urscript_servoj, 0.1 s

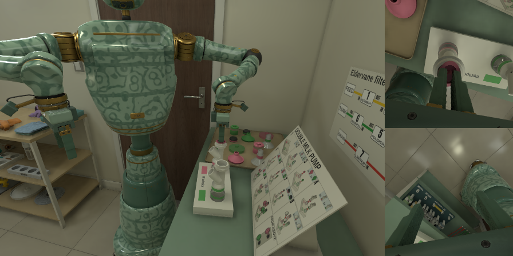R joints 87 46 -92 111 116 -103 157, 420 -198 1091, 1 1 -100, -87 -50 -1, 80. L joints 63 75 -86 128 94 -89 -31, 311 325 1000, 0 0 -100, 93 -38 0, 8. Torso joints 465. Base. Camera 976 12 1366, -88 25 -40, 27 96 0
servoj([1.5180, 0.8098, -1.6010, 1.9409, 2.0304, -1.7987, 2.7439]) # right
rq_move(69) # right
servoj([1.0913, 1.3074, -1.5064, 2.2267, 1.6411, -1.5616, -0.5325]) # left
rq_move(236) # left
set_torso([0.465])
set_base([0.000, 0.000, 0.0000])

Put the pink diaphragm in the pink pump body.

servoj([1.0905, 1.3096, -1.5064, 2.2254, 1.6408, -1.5594, -0.5366]) # left
rq_move(190) # left
set_base([0.000, 0.000, -0.0001])
